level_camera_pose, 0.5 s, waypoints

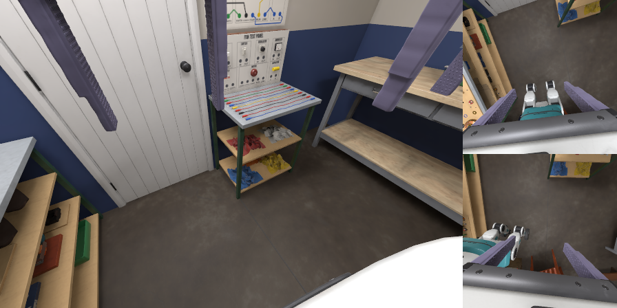R 275 102 247, 0 100 0, 93 0 38, 128. L -84 106 208, 0 100 0, 93 0 38, 128. Base. Head -22 42. Camera 533, 0 67 74, 100 0 0
R569525312500600500593500538128 L479527302500600500593500538128 B500500500 E500500

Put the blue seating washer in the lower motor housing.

R568526312500600500593500538128 B592509612
